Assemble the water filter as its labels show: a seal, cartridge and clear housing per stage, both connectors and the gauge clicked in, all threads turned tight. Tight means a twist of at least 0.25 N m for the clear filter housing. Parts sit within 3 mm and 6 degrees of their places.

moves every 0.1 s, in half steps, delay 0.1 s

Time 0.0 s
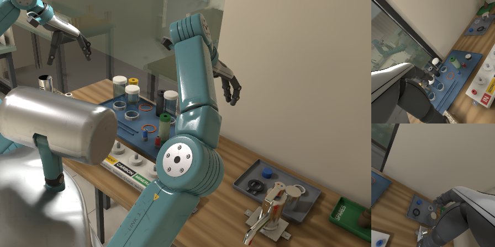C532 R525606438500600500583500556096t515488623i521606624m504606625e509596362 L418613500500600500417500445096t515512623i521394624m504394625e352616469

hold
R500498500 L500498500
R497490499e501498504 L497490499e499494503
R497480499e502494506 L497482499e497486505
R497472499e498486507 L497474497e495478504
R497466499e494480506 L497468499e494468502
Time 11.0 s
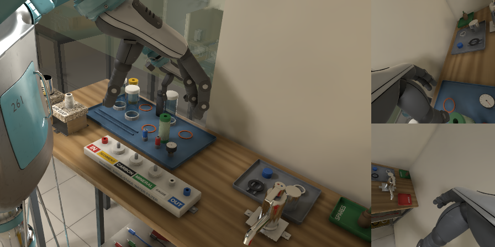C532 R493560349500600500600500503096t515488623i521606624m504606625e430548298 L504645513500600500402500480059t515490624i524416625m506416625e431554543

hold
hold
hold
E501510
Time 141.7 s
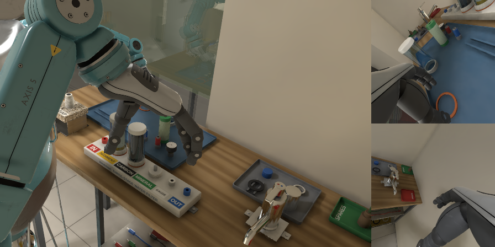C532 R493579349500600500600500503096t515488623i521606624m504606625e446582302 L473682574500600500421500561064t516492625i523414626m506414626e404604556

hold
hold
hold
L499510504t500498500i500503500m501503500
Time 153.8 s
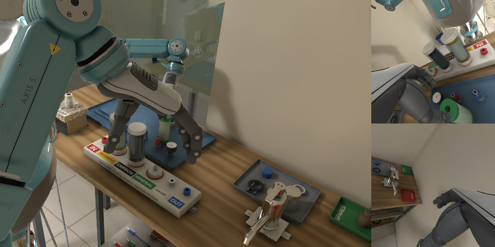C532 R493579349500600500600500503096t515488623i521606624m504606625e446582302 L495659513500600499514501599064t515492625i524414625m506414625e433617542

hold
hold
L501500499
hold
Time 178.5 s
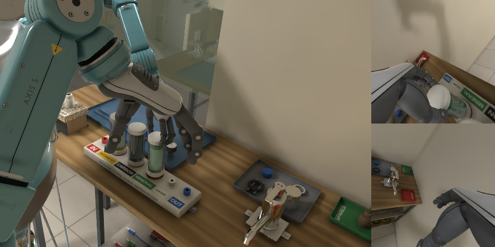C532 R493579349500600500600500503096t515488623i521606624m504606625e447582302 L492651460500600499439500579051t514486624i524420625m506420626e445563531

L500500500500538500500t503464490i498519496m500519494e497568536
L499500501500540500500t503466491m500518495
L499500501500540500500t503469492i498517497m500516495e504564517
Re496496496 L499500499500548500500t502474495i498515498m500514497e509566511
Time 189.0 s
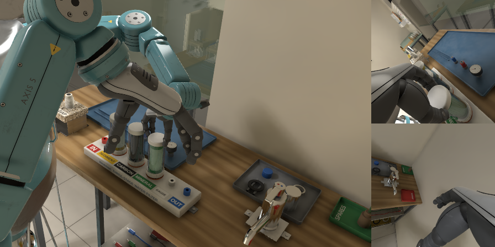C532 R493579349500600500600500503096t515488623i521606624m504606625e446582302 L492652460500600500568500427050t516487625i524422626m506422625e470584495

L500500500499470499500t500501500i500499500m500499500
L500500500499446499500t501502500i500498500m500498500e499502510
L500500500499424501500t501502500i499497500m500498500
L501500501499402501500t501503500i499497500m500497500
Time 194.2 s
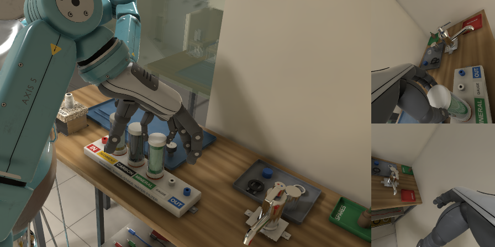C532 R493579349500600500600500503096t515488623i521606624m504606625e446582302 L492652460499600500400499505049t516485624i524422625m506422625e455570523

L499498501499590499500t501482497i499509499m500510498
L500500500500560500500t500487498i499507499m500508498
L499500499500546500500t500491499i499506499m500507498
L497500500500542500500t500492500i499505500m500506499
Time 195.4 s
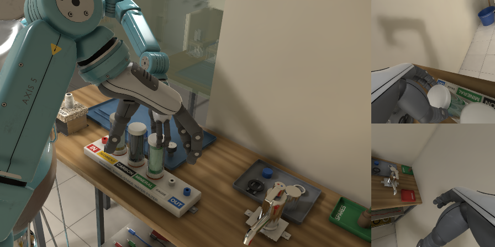C532 R493579349500600500600500503096t515488623i521606624m504606625e447582302 L492652460500600500464500593049t516485625i524421625m506421625e446572535

L499500501500556500500t501487498i499507499m500508498e512572505
L499500501500582500500t501491499i499506499m500507498
L499500501500604500500t500494499i499505499m500506498
L499500501500616500500t501490499i499508499m501509498e560530435
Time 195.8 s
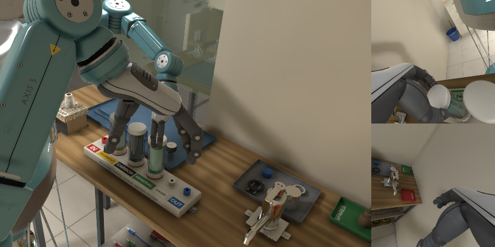C532 R493579349500600500600500503096t515488623i521606624m504606625e446582302 L492652460500600500510500600051t515486624i524420625m506420626e449586535

L499500501499620499500t501481497i499512499m500513497
L499500501500620497500t503469493i498518497m500518495e561506410
L499500501501620499500t503463490i498520496m500521494
L499500501501622499500t503464490i498519496m500519494e545486403
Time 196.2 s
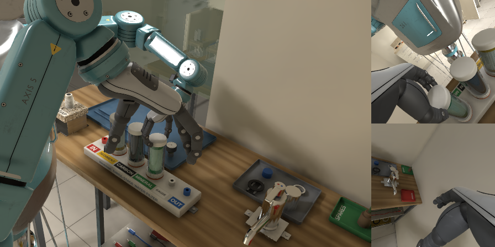C532 R493579349500600500600500503096t515488623i521606624m504606625e447582302 L492652460501600499582500558049t515486624i524422625m506422625e461591520

L499500501501622499500t503467492i499517497m500518495
L499500501501620499500t502471494i499514498m500515496
L499500501501620499500t501477496i499511499m501512497e516486444
L499500501501620499500t500483497i499508499m501509498e512470451
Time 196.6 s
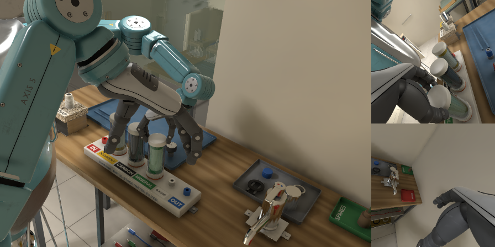C532 R493579349500600500600500503096t515488623i521606624m504606625e446582302 L492652460500600499597499475049t516486625i524422625m506422625e469589502

L501498501503600500500t499487498i499506499m501507498e504462466
L501498501500554500500t493490499i500505500m501505499
L500500500500518500500t490489499m501506499
L500500500500492500500t489487498i500506499
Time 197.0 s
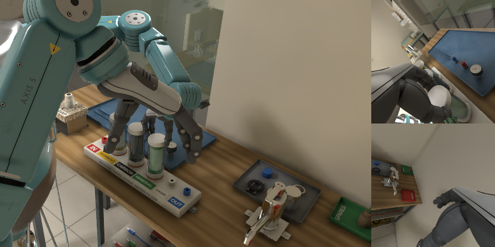C532 R493579349500600500600500503096t515488623i521606624m504606625e447582302 L492652461500600499569500427050t521487625i523422626m506422625e470584495

Li500506499
Lm501507498
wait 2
Lt496493499i500503499m500504499
L497498497t500499500i500501500m500501500
Lt500501500i500499500m500499500
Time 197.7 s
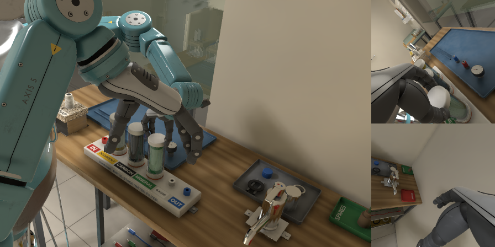C532 R493579349500600500600500503096t515488623i521606624m504606625e447582302 L492652461500600500572500431050t518487625i524422625m506422625e470584495

L499494499t499501500i500498500m500498500
L499480499500500500500t499502500i500498500m500498500
L497466503500496500500t499502500i500497500m500497500
L485462516500480500500t499505500i500494500m500494500
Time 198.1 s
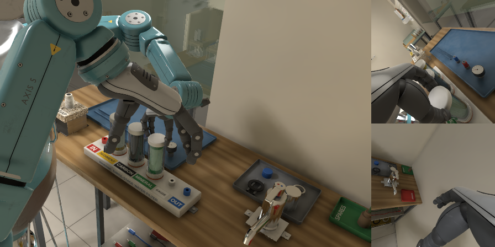C532 R493579349500600500600500503096t515488623i521606624m504606625e446582302 L492650460500600500572500430054t519489625i524420625m506420625e470583496

L473464532500460500500t498503500
L464470554500436500500t497502500e474484579
L461478570499416501500e460486599
L465490577499406501500e449496608
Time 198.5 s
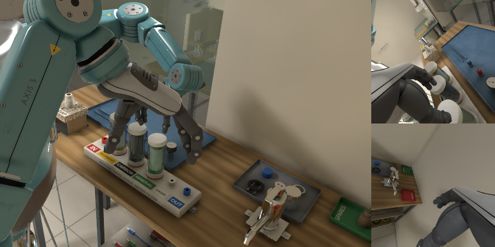C532 R493579349500600500600500503096t515488623i521606624m504606625e447582302 L487643467501600500588499452064t517493625i524415625m506414625e467580506

L475502578500406503500e442508604
L488514578500406503500e436514596
L502524578501406501500e437518583
L516540577500408500500e442528569
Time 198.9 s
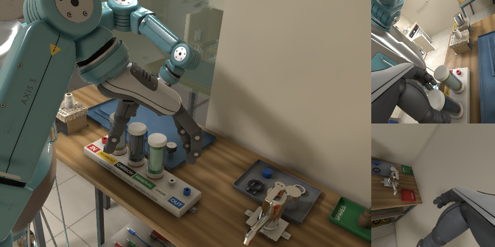C532 R493579349500600500600500503096t515488623i521606624m504606625e447582302 L481643483500600499598500518064t515493625i524414625m506414625e455580528

L524558574500412500500e450532555
L532572565500422500500
L532584554500436500500
L527592538500454500500
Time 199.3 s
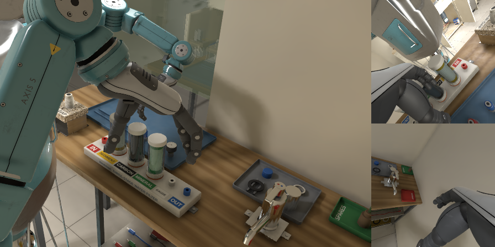C532 R493579349500600500600500503096t515488623i521606624m504606625e447582302 L486654498500600500568501573064t515493625i524414625m506414625e444587539

L520594526500470500500
L512580514501484499500e511532491
L504556504501494499500
L501528499
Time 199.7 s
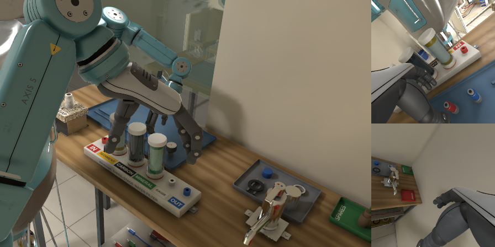C532 R493579349500600500600500503096t515488623i521606624m504606625e447582302 L490673504499600499547501588064t515493625i524414625m506414625e444596540

L500510500
hold
hold
hold
L500514497t500495500i500505500m500505500
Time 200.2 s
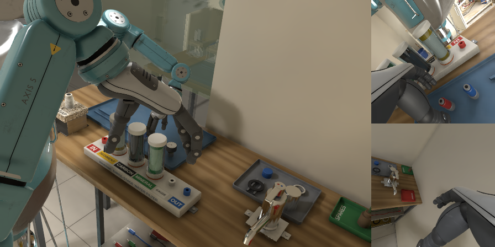C532 R493579349500600500600500503096t515488623i521606624m504606625e447582302 L490677504500600500547500588064t515493625i524414625m506414625e445597539

L499530499
L499534499i500505500m500505500
L500528500t500496500i500505500m500505500
L500520500t500496500i500505500m500505500
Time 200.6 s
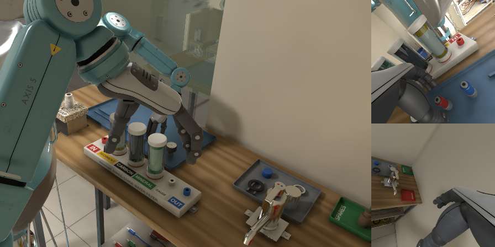C532 R493579349500600500600500503096t515488623i521606624m504606625e447582302 L490681504500600500547500588055t516489625i524419625m506418625e446600538

L500512500i500505500m500505500
L500506500t500496500i500505500m500505500
Lt499496500i500505500m500505500
Lt499496500i500505500m500505500
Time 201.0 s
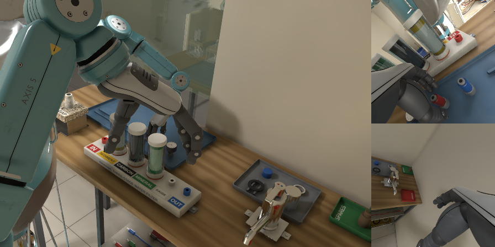C532 R493579349500600500600500503096t515488623i521606624m504606625e447582302 L490684504500600500547500588045t516485625i524425625m506424625e446601537

Lt500495500i500505500m500505500
Lt500495500i500505500m500505500
Lt500495500i500505500m500505500
Lt500495500i500505500m500505500
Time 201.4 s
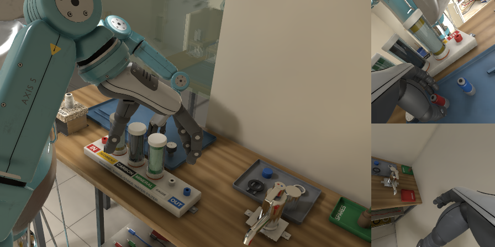C532 R493579349500600500600500503096t515488623i521606624m504606625e447582302 L490684504500600500547500588034t515479625i524431625m506431625e446601537

Lt500495500i500505500m500505500
Lt500494500i500505500m500505500
Lt500494500i500505500m500505500
Lt500494500i500505500m500505500
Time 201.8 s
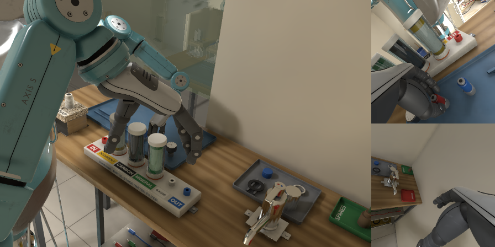C532 R493579349500600500600500503096t515488623i521606624m504606625e447582302 L490684504500600500547500588022t515474625i524437625m506437625e446601537

Lt500494500i500505500m500505500
Lt500499500i500505500m500503500
Li500505500m500500499
Lt500492498i499503499m500504498
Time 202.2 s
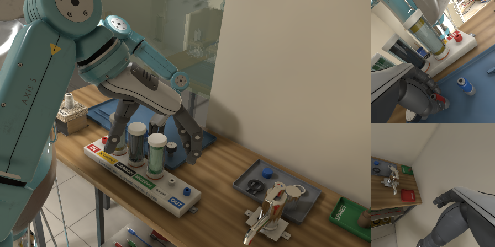C532 R493579349500600500600500503096t515488623i521606624m504606625e447582302 L490684504500600500547500588014t515470625i524442626m506441626e446601537

Lt501480494i498506497m500508496
Lt502475491i498508496m499511495
Lt502477492
hold
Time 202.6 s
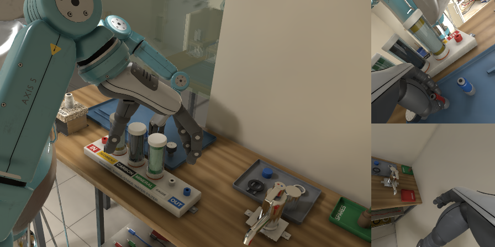C532 R493579349500600500600500503096t515488623i521606624m504606625e447582302 L490684504500600500547500588011t515468625i524444625m506441625e446601537

L500488500t502479493
L500468500
L496444499e486466515
L486424498e476458524
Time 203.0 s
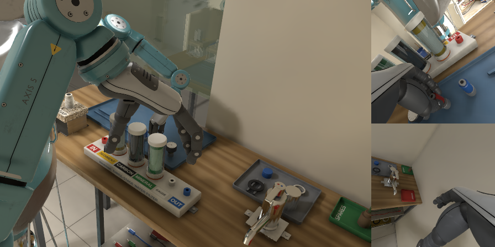C532 R493579349500600500600500503096t515488623i521606624m504606625e447582302 L490681504500600500547500588009t515467624i524444625m505441625e446600538

L470412494e459454533
L454406493e445458539
L440406491t502478492i497509497m500512495e437458540
L430412490t502476491i497510496m500514494
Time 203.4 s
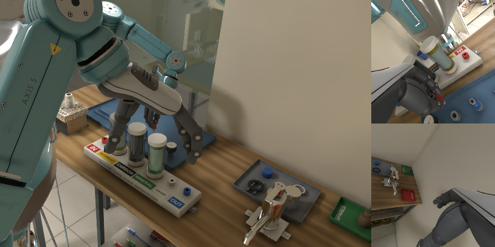C532 R493579349500600500600500503096t515488623i521606624m504606625e447582302 L485664503500600500547500588009t515467624i524444625m505441625e438591544

L423418489t503473489i497512495m500515493
L416426488t503472488i497513494m500516492
L412440487
L407458486
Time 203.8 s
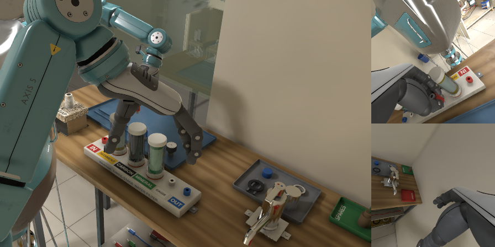C532 R493579349500600500600500503096t515488623i521606624m504606625e446582302 L469646501501600500547500588009t515467624i524444625m506441626e422586552

L415486487
L426518489
L443552491t502474490i498510496m498515493
L457582493t502480493i499508497m498512495
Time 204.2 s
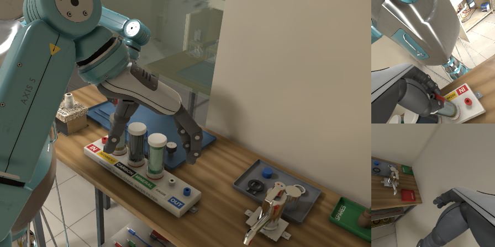C532 R493579349500600500600500503096t515488623i521606624m504606625e446582302 L451643498500600500547500588010t515467624i523445625m508441626e407590556

L469602496
L483608498t502477491i498509496m499514493
L493596499t503474490i497511496m499515493
L497574500t503472488i497512495m499516492
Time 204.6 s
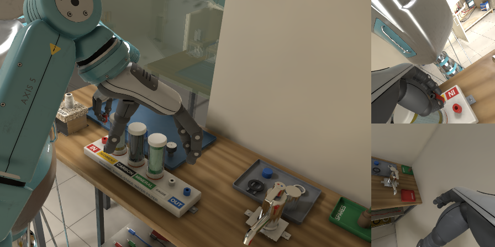C532 R493579349500600500600500503096t515488623i521606624m504606625e446582302 L444662497499600500547500588009t515467624i524444625m506441626e405594556

L499546501
L500520500
Lt502476490i498511495m500515492
Lt501481493i498509496m500513494
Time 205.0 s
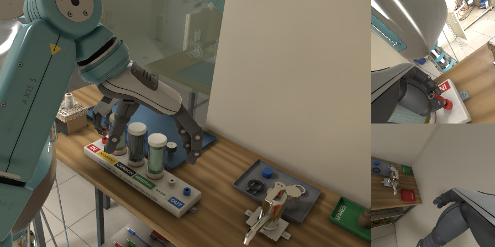C532 R493579349500600500600500503096t515488623i521606624m504606625e446582302 L444673497499600500547501588009t516466624i524444625m505441626e409595556

Li498508497
L501500501499500499500
L500502503492500500500m500512494
L500506506486498501500
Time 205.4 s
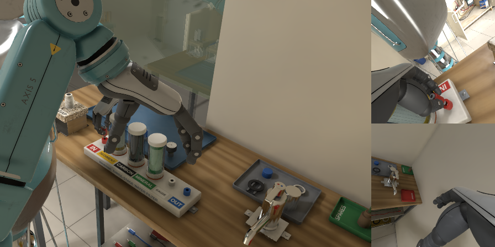C532 R493579349500600500600500503096t515488623i521606624m504606625e446582302 L444673497500600499547501588010t515467624i524444625m506441626e408595556

L500508506
L499510501496500502500
L500510500
L501508499
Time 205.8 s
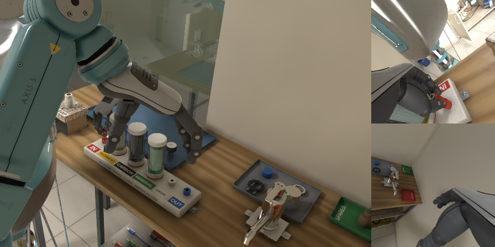C532 R493579349500600500600500503096t515488623i521606624m504606625e446582302 L444675498499600493547507588010t515467624i524444625m507440626e408596556

hold
Lt502478492i498510496m499514493
Lt502475490i498511495m499516492
Lt503472489i497512495m498517492
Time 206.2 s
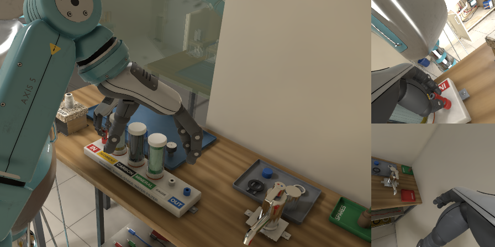C532 R493579349500600500600500503096t515488623i521606624m504606625e446582302 L444676497499600493547507588010t515467624i524444625m507440626e408596556

hold
L497504500
L500510500
L500514500
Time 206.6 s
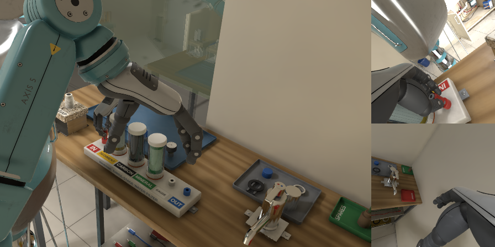C532 R493579349500600500600500503096t515488623i521606624m504606625e446582302 L444676497499600493547507588008t516466624i523445625m504442626e408596556

L500514500
L500514500
L500516500t501473489
L500518500
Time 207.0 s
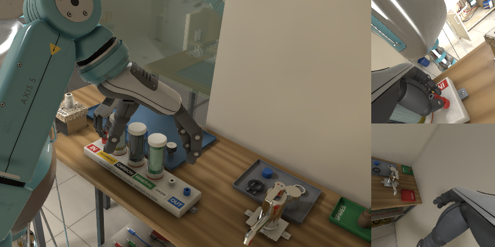C532 R493579349500600500600500503096t515488623i521606624m504606625e446582302 L444677498499600493547507588008t516466624i523445625m503442625e409596556

L500522500
L500524500t503472488i498512495m502514493
L500522500
L500522500
